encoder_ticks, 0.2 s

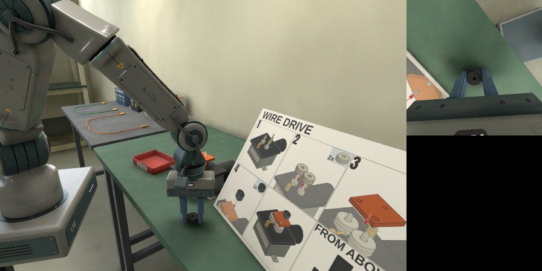R joints 50 34 39 117 -33 40 -65, 481 -141 866, 0 0 -100, -97 25 0, 29. Torso joints 487. Camera 419 -656 1256, 17 93 -32, 98 -19 -2
2619,2436,2495,3380,1669,2504,1306,29,487

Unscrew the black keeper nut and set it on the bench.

2619,2437,2494,3380,1668,2502,1307,48,487
